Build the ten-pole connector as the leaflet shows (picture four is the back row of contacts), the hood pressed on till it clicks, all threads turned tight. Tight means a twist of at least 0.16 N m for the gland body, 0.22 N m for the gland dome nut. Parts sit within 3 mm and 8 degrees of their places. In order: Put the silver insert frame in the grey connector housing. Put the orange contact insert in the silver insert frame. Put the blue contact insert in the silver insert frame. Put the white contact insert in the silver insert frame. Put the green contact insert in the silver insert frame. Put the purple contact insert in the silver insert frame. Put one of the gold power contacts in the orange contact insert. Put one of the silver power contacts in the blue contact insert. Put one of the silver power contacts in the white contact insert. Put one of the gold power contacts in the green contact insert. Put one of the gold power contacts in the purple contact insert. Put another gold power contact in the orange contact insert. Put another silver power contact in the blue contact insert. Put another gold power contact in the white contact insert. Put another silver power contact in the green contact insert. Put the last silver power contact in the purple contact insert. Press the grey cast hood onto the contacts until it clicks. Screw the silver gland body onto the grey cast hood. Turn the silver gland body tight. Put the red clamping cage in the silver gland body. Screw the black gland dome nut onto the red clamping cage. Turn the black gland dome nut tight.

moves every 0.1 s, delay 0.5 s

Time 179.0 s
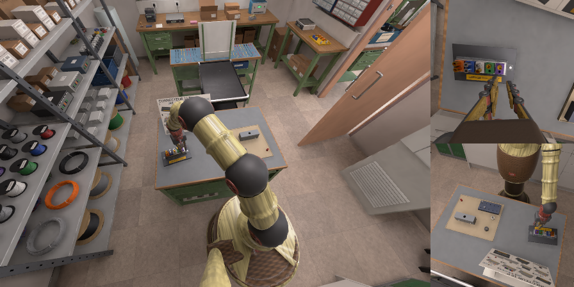C558 R446727382500600501589500545021e490580325

R572500503
R572500503
R572500503
R572500504500500499500
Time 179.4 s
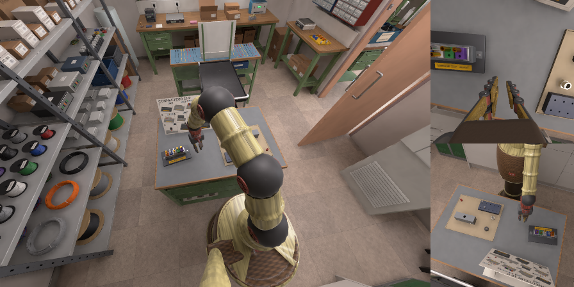C558 R474728383499600501589500545021e505574328

R571500503
R568500503
R562501503500500499500
R552504503
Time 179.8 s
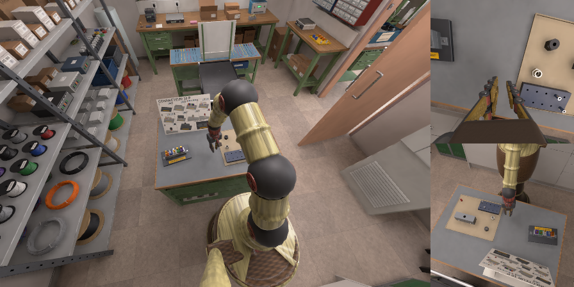C558 R503729384499600500589500545021e520571330

R541509503
R529513502
R518514501
R508509500
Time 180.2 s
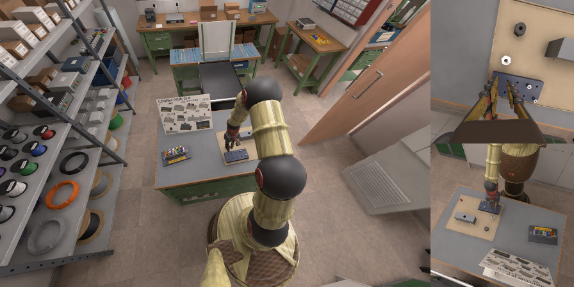C558 R531730385499600500589501545021e536570332

R503504499
R500500499
Re500503508
hold
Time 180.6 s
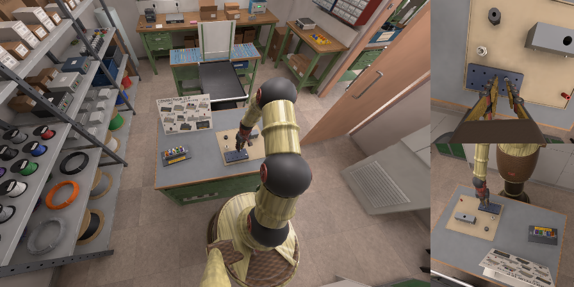C558 R549733386499600500589501545021e547573335

R500499500
hold
hold
hold
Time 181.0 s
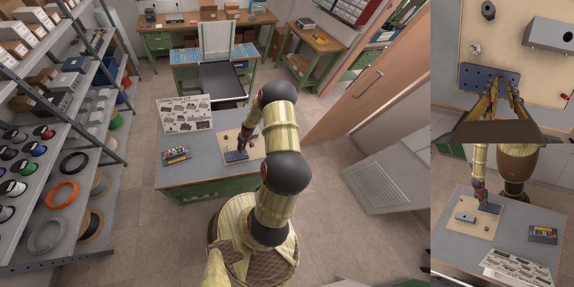C558 R551736386500600500589500545021e548575336

hold
hold
hold
R499499498
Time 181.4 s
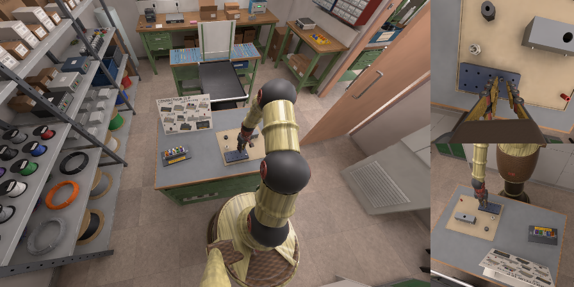C558 R551737386500600500589500545021e548575336

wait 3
R499501499
R499504498
R500506498
R500506499500500500487
R500506499
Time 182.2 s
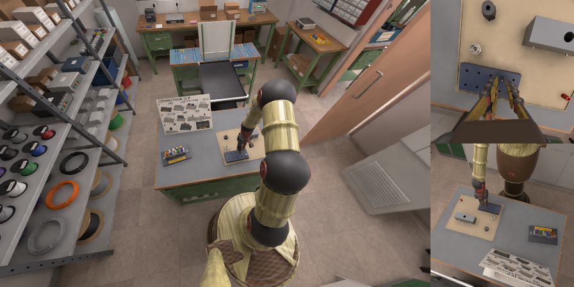C558 R551737386500600500589500545021e548575336

R500505499
R500502499
hold
R500499499500500500494
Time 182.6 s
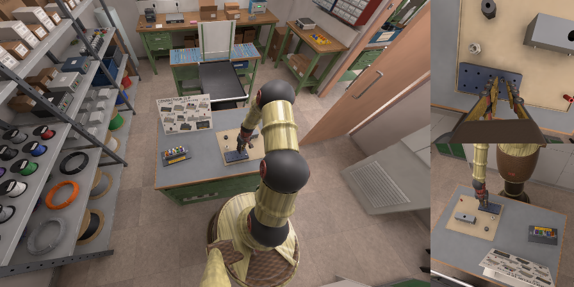C558 R551739386500600500589500545021e548576337

R500499499500500500494
R500499499500500500495
hold
hold
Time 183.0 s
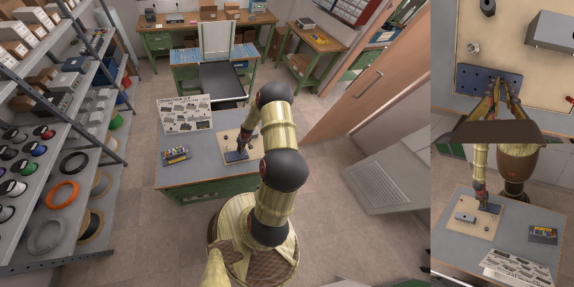C558 R551741386500600500589500545011e548578338

hold
hold
hold
hold
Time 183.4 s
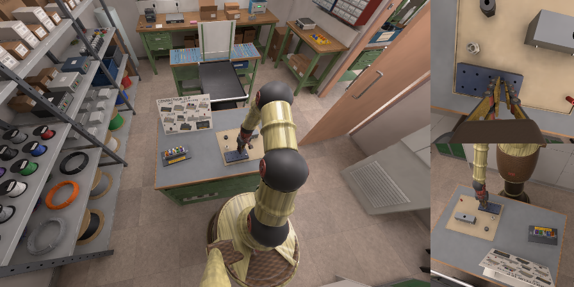C558 R551741386500600500589500545011e548578339

R500492499
R500485499
R500477500
R499475499
R497481498
R493489499
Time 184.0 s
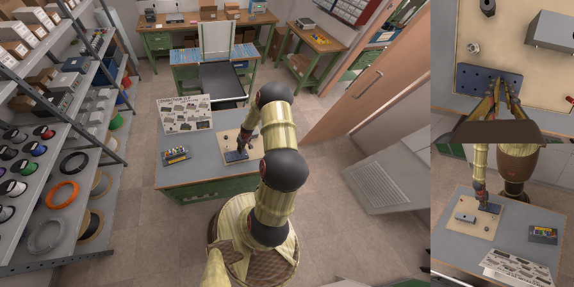C558 R551741386500600500589500545011e548578339

R480495498
R465495499
R448494497
R436492496
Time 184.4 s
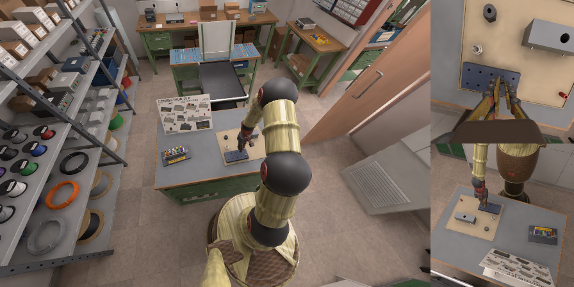C558 R550733386500600500589500545011e548573335

R430491496
R429491496
R430492496
R430492497
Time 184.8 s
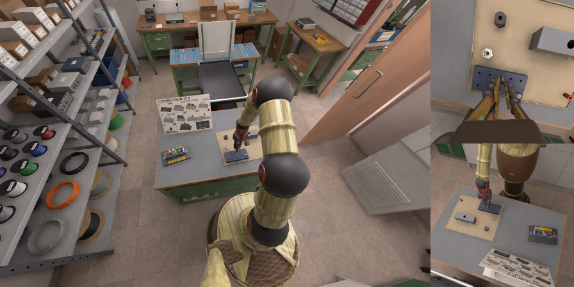C558 R540731386501600500589500545011e542571334

R431492497
R431492497
R431492496
R430491497
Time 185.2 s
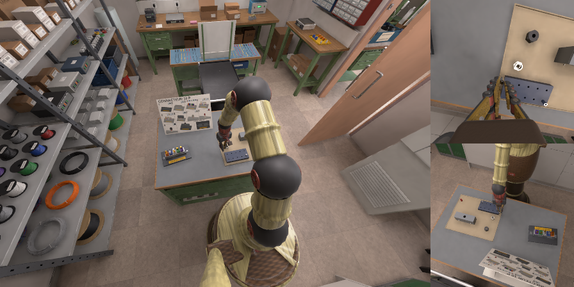C558 R509728385502600500589499545011e523570331

R430492497
R431492498
R434493497
R439492497
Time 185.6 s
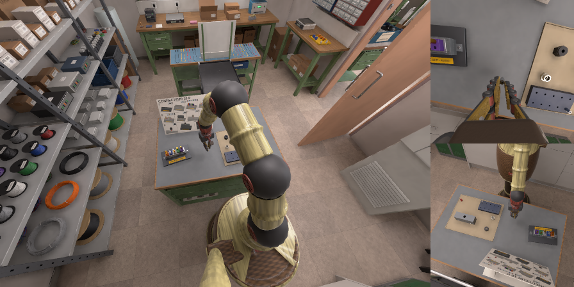C558 R484725384501600500589499545011e511571328

R449495497
R459498498
R471503499
R481505499
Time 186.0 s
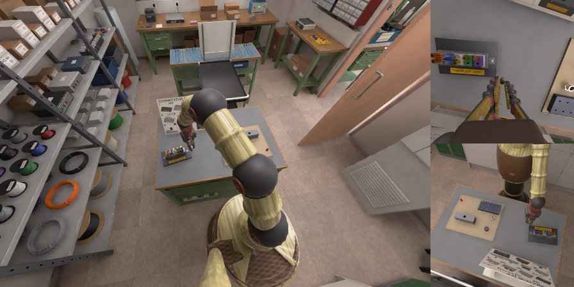C558 R456723383501600500589499545011e497575326

R491505499
R498502499
R501500499
hold
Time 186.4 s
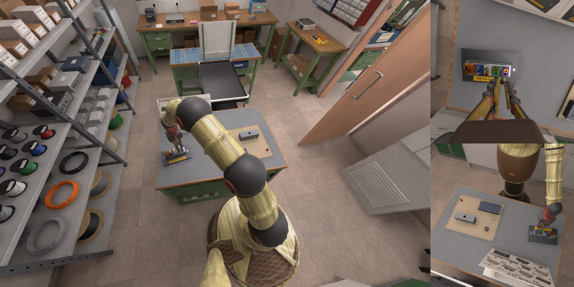C558 R436722383501600500589499545011e487580324

hold
hold
hold
R502498500
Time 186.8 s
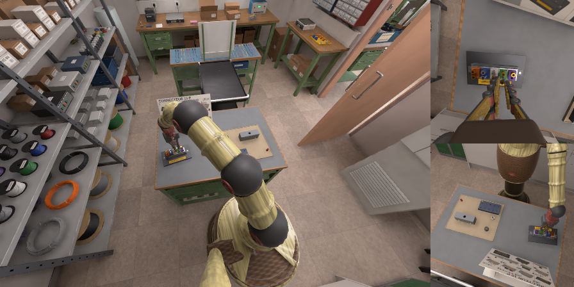C558 R432724383500600500589500545011e484584324

R503498500
hold
hold
R502497499
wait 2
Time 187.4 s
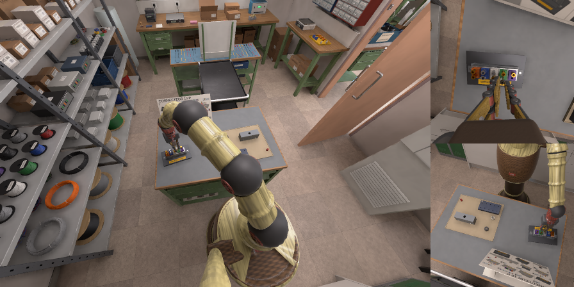C558 R431724383500600500589500545011e483584324

hold
hold
hold
R501500498
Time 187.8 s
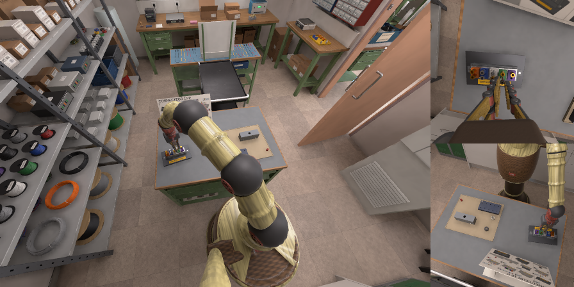C558 R432724383500600500589500545011e483584324

R501501497
R501502497
R502501499
R502502499
R502502499
R501502499
R501501499
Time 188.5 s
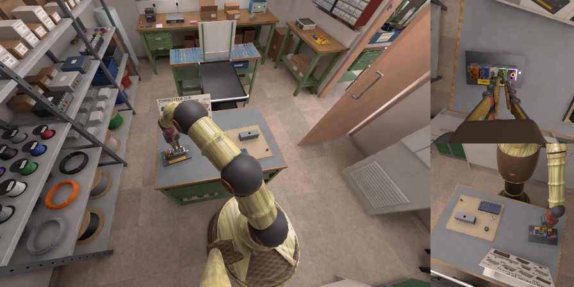C558 R432725383500600500589500545011e483584324

hold
R501498499501500500500
hold
hold
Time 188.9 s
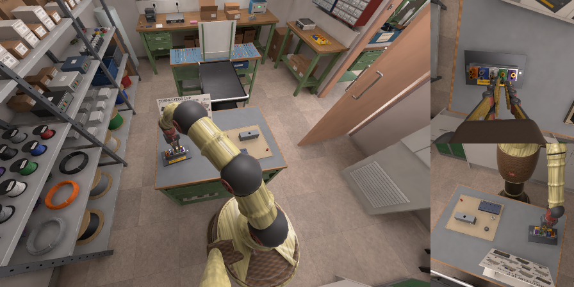C558 R432726383500600500589500545011e483585325

R502502499
R502507500
R502509499
R501506499500500500510
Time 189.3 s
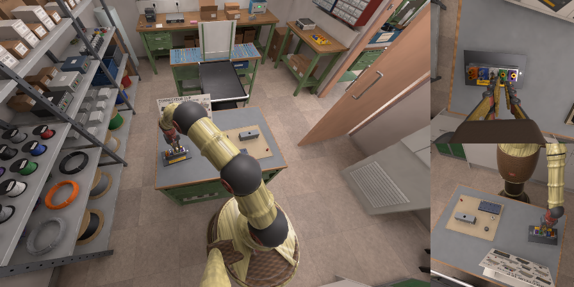C558 R432727383500600500589500545011e483585325

R501502499500500500505
hold
hold
hold
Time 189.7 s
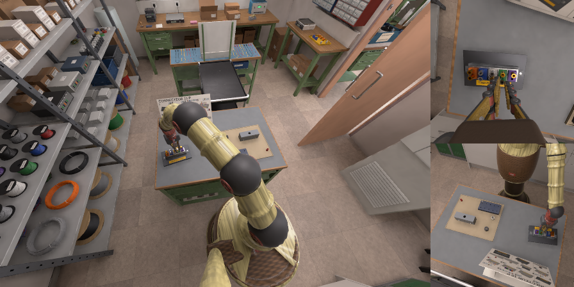C558 R432729383500600500589500545011e482587325

hold
hold
hold
hold
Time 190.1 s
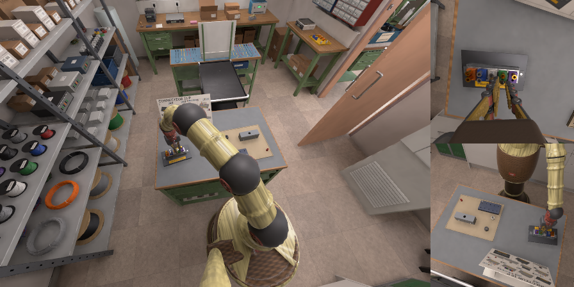C558 R432731383501600500589500545016e482588326

R502492499
R505486499
R516483499
R531485498500500500505
R549491498
R561497497
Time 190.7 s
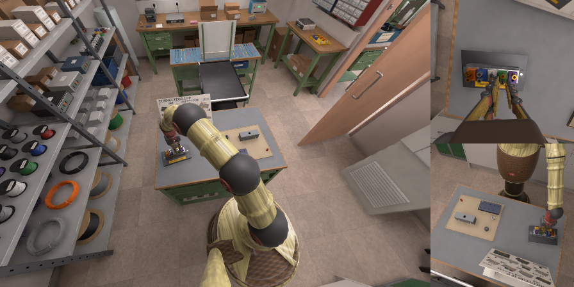C558 R432731383500600500589500545016e482588326

R569502496
R570502497
R571503497
R571503496
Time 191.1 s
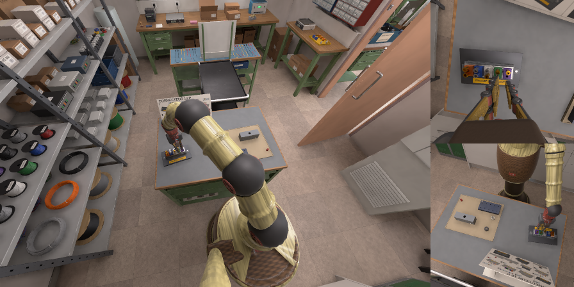C558 R440725382500600500589500545016e489580325

R571503496
R571503497
R571503497
R571502498
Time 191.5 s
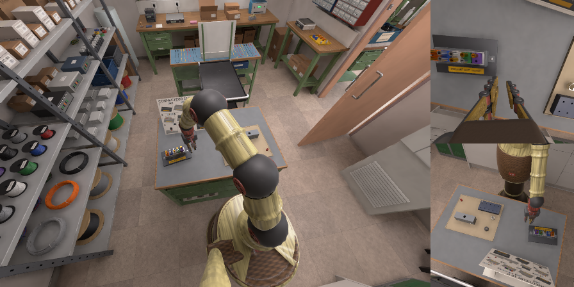C558 R464726381500600500589500545021e499575326

R571503497
R571503498
R571503497
R571503497500500499500
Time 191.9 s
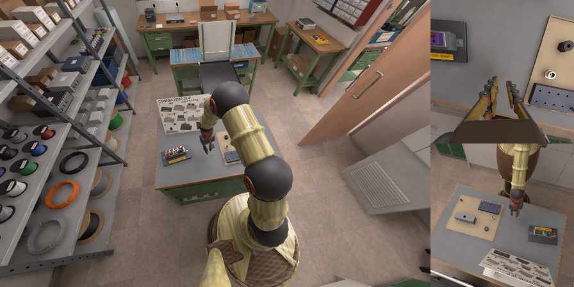C558 R492728380500600500589500545021e514570328

R568503497
R563503498
R553503498500500499500
R543505499
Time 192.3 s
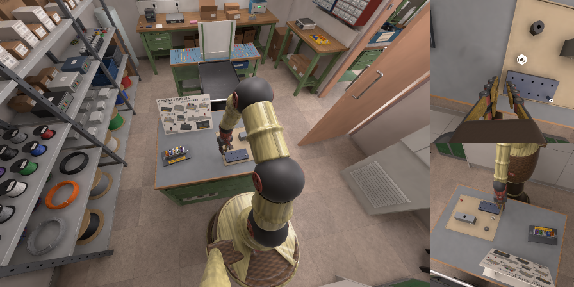C558 R520730379500600500589500545021e530569330

R530508499
R520510500
R510507499
R503503499
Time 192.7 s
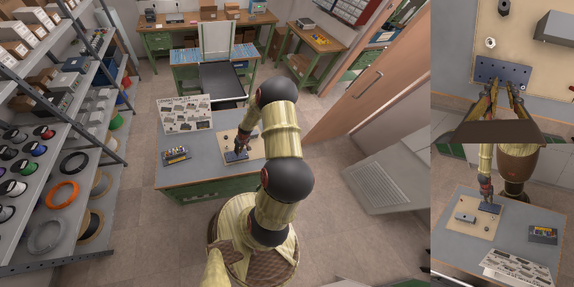C558 R547732377499600500589501545021e546569330

R500500499
hold
hold
hold
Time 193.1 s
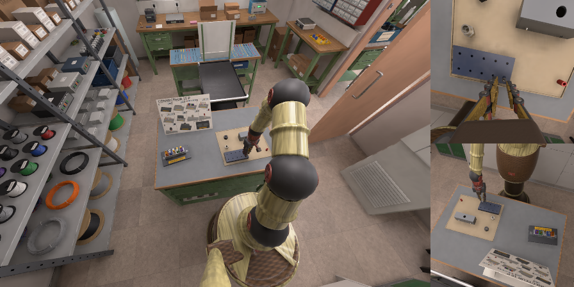C558 R561736377500600500589500545021e555573332

hold
hold
hold
R498499499
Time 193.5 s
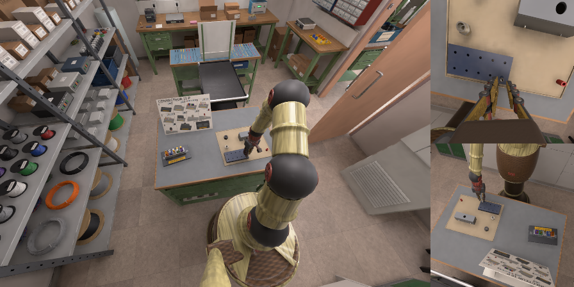C558 R562737377500600500589500545021e555573333

hold
hold
R499498499
hold
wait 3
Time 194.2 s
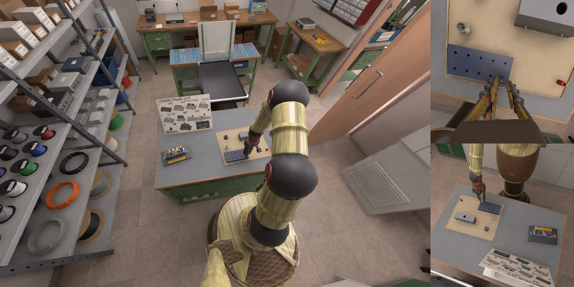C558 R561737377500600500589500545021e555573333

hold
R500501498
R500504498
R500506499
R500506500500500500487
R500506499
R500505498
hold
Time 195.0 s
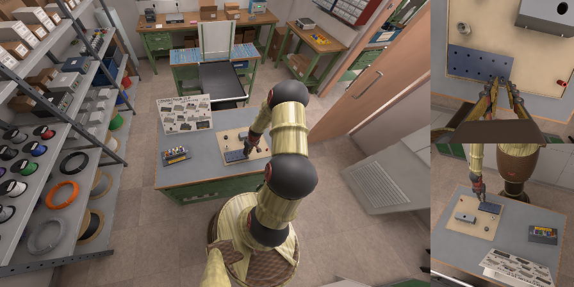C558 R561738377500600500589500545021e555573333

R500500499
R499499499500500500481
Re501500506
hold
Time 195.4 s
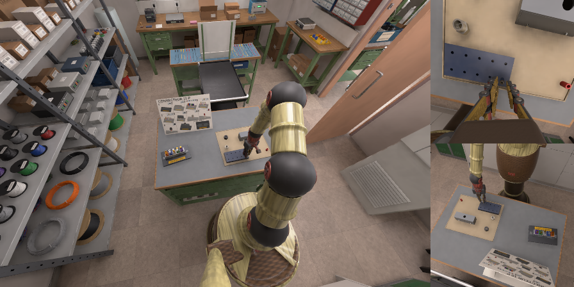C558 R561741377500600500589500545021e555576334

hold
hold
hold
hold
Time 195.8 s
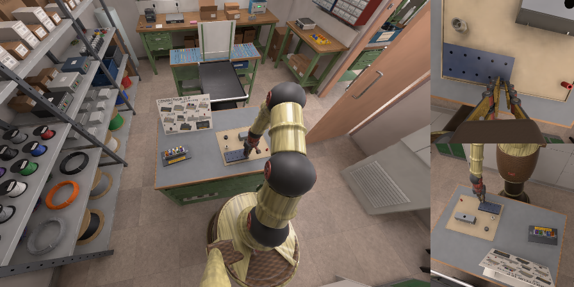C558 R561741377500600500589500545011e555577335

R500498499
hold
hold
R500492499
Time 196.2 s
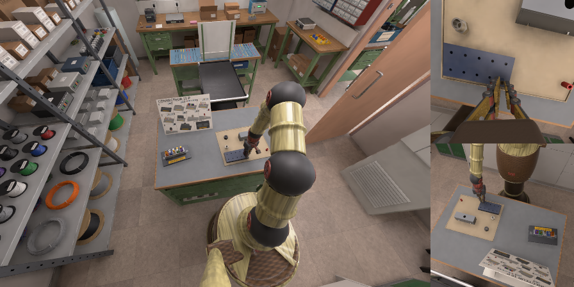C558 R561741377500600500589500545011e555576335

R500484499
R500477499
R498476498
R491481499
R481488500500500500500
R464494501
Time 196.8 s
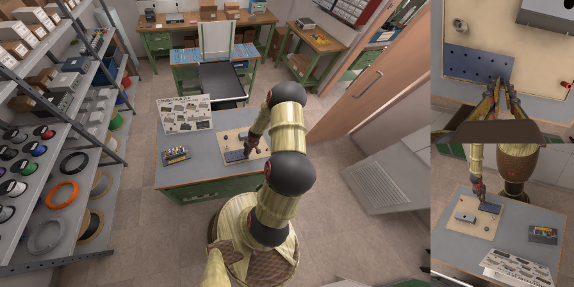C558 R561740377500600500589500545010e555576335

R449494503
R437493503
R432492502
R430492501
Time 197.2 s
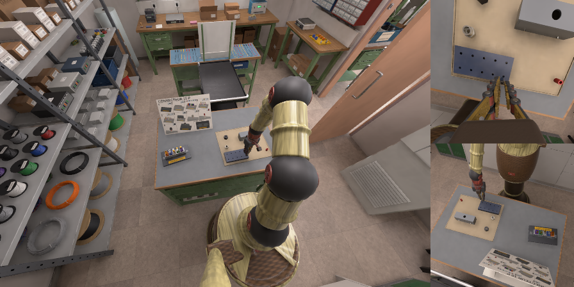C558 R559732377500600500589500545010e554569331

R431492502
R431492504
R431492504
R432492503
